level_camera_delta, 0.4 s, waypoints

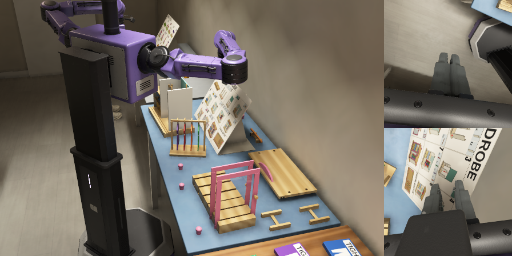R 167 651 1632, 11 97 22, 69 -24 68, 23. L -397 614 2040, 0 100 0, 42 0 -91, 4. Base. Camera 962, 0 49 87, 100 -1 0

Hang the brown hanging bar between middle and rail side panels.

R613480493517524520500 L500500500500500500503 B500500499
